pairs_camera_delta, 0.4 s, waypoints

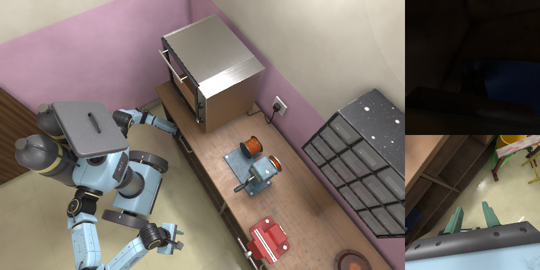R -100 458 1022, 42 43 80, -12 90 -42, 43. L -78 -113 1819, 36 -45 81, 57 80 19, 7. Camera 2037, -2 -42 -91

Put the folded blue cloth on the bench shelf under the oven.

R: position x=+0 y=+0 z=+0 | L: position x=+0 y=+0 z=+0 rotation rx=-0.1 ry=+0.1 rz=+0.0 grip=+42
